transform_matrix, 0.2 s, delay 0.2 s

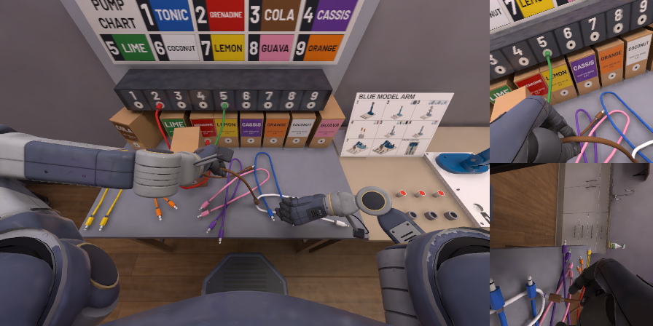R 305 -133 912, 59 40 -70, -57 82 0, 26, tips 15 19 124, 15 76 126, 6 43 74, -10 40 66, -21 39 60. L 365 63 1027, 2 -34 -94, -100 -8 0, 0, tips 13 -42 125, 17 -51 125, 6 -45 63, -10 -43 56, -22 -42 51. Base. Head 0 55. Camera 104 -1 1445, 57 0 -82, 0 -100 0
right matrix: -0.576 -0.571 0.586 0.305 -0.403 0.821 0.404 -0.133 -0.711 -0.003 -0.703 0.912; gripper: 0.026; thumb: 0.015 0.019 0.124; index: 0.015 0.076 0.126; middle: 0.006 0.043 0.074; ring: -0.010 0.040 0.066; little: -0.021 0.039 0.060
left matrix: 0.081 -0.996 0.025 0.365 -0.936 -0.084 -0.342 0.063 0.343 0.005 -0.939 1.027; gripper: 0.000; thumb: 0.013 -0.042 0.125; index: 0.017 -0.051 0.125; middle: 0.006 -0.045 0.063; ring: -0.010 -0.043 0.056; little: -0.022 -0.042 0.051
base: 0.000 0.000 0.000
head: 0.000 0.960

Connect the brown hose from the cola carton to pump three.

right matrix: -0.562 -0.572 0.598 0.310 -0.394 0.820 0.415 -0.089 -0.728 -0.003 -0.686 0.878; thumb: 0.014 0.018 0.124
left matrix: 0.081 -0.996 0.025 0.365 -0.936 -0.084 -0.343 0.063 0.344 0.004 -0.939 1.027; thumb: 0.018 -0.062 0.116; index: 0.021 -0.032 0.117; ring: -0.011 -0.042 0.056; little: -0.021 -0.041 0.051
head: 0.001 0.958
